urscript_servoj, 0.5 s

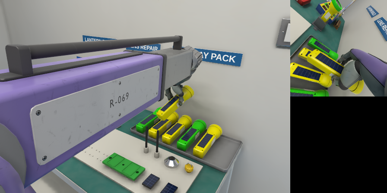R joints -13 87 191 26 -61 -79, 772 230 151, 28 -14 -95, 22 97 -8, 35, tips 16 23 122, 24 73 123, 6 73 122, -8 28 65, -17 30 56. Torso joints 689. Base. Camera 83 -202 490, 70 61 -37, 67 -75 2
servoj([-0.2200, 1.5200, 0.191, 0.4546, -1.0562, -1.3751])
rq_move(160)
set_thumb([0.016, 0.023, 0.122])
set_index([0.024, 0.073, 0.123])
set_middle([0.006, 0.073, 0.122])
set_ring([-0.008, 0.028, 0.065])
set_little([-0.017, 0.030, 0.056])
set_torso([0.689])
set_base([0.000, 0.000, 0.0000])

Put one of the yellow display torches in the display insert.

servoj([-0.4635, 1.5173, 0.170, 0.1177, -0.6871, -0.9907])
rq_move(201)
set_thumb([0.018, 0.052, 0.111])
set_index([0.022, 0.058, 0.120])
set_middle([0.005, 0.058, 0.117])
set_ring([-0.008, 0.028, 0.063])
set_little([-0.016, 0.031, 0.057])
set_base([0.000, 0.000, -0.0001])
